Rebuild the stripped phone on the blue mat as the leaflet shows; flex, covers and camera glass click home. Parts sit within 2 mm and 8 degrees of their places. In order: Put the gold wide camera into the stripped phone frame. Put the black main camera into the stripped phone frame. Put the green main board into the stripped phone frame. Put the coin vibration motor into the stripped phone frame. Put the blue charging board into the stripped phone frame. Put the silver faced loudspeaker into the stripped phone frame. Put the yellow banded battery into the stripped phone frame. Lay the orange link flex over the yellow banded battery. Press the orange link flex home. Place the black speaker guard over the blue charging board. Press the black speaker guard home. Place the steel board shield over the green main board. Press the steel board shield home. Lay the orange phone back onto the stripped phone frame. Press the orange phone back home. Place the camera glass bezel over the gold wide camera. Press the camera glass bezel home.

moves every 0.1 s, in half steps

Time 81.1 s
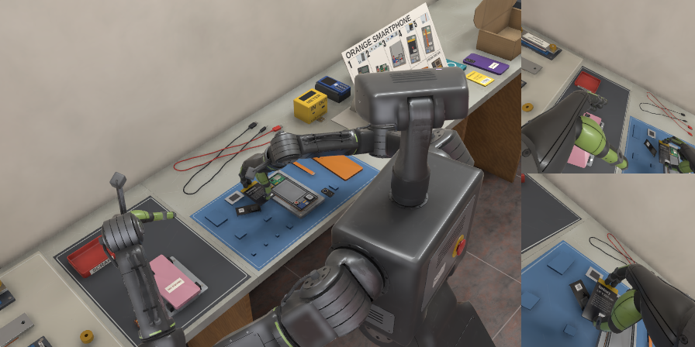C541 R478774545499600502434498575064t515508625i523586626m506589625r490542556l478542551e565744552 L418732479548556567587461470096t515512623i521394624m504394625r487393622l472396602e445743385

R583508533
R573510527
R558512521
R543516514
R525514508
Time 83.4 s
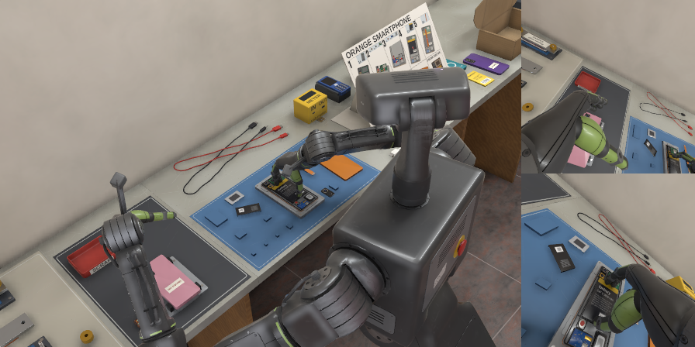C541 R497781553499600501434498575064t515508625i523586626m506589625r490542556l478542551e588742554 L418732479548556567587461470096t515512623i521394624m504394625r487393622l472396602e444743386

R502506498
R502500500
hold
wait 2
Rt501511499i500497500m500493499r500501501l500500501
Rt500503500i500501500m500498500r500499504
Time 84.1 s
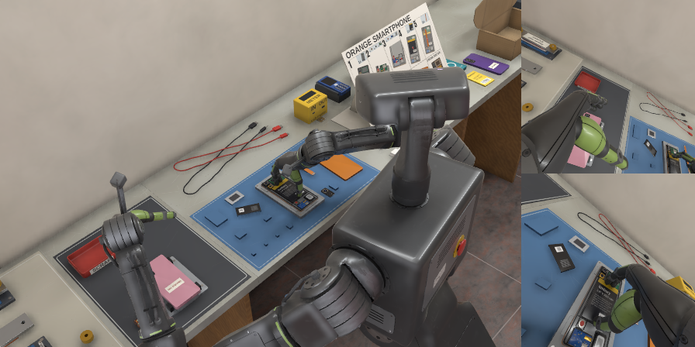C541 R497781553499600501434499575065t515508625i523586626m506589625r490542556l478542551e588742554 L418732479548556567587461470096t515512623i521394624m504394625r487393622l472396602e444743386

Rt500495500i500506500m500503500r500498508l501499504
Rt500492500i500507500m500505500r500499505l501498505
Rt500490499i501508499m500506500r500500503
Rt500491499i500504499m500503500r500500502
R502498498t500494499i500501500l500500502
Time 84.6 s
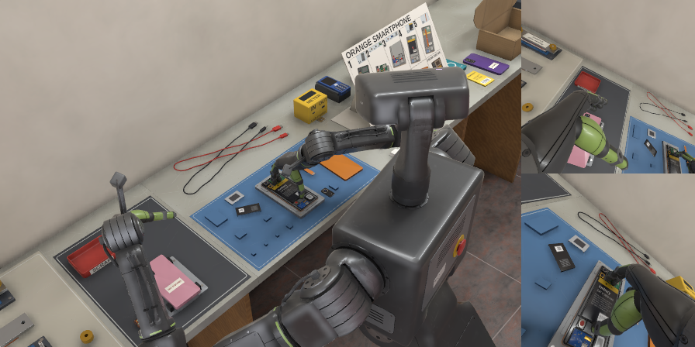C541 R497781553500600501434499575081t515498624i524595625m506594625r490541563l478540557e588742554 L418732479548556567587461470096t515512623i521394624m504394625r487393622l472396602e444743386

Rt500499500r500500502
R502496498t500502500r500500502l500500502
R502490500
R502482500
R500474500l501499501
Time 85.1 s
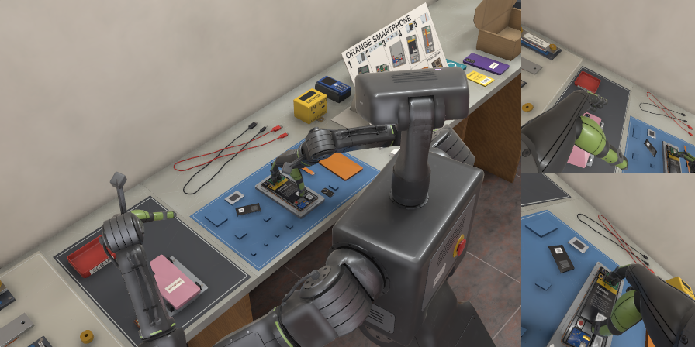C541 R497779553499600501434499575079t515500624i523594626m506594625r490541566l478540559e588741554 L418732479548556567587461470096t515512623i521394624m504394625r487393622l472396602e444743386

R502468500
R502464498
R502472500
R502484500
R502494500
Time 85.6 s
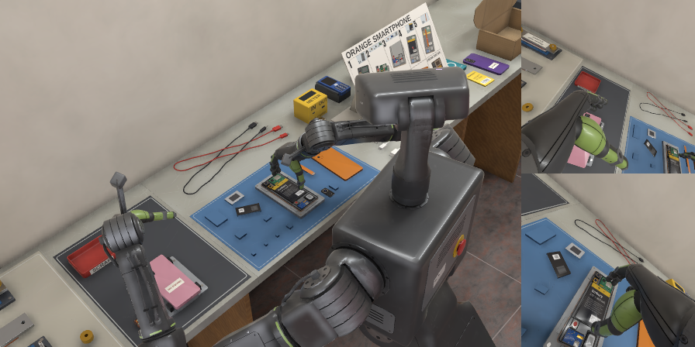C541 R497772553499600501434499575079t515500624i523594626m506594625r490540566l479539559e587739556 L418732479548556567587461470096t515512623i521394624m504394625r487393622l472396602e444743385

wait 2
Rm500499500
Rt500497500i498503500m499486497
Rt500493500i495508499m499462481
Rt500490499i493510498m499455463
Rt500491499i494508498m500468457
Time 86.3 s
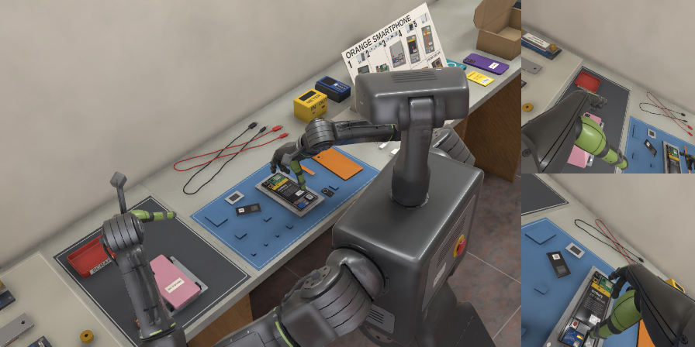C541 R497773553499600501434499575072t515493624i519601625m505558607r490540566l479539559e587739556 L418732479548556567587461470096t515512623i521394624m504394625r487393622l472396602e444743385

Ri498504499
Ri498502500m501496488
Rm501498494
hold
hold
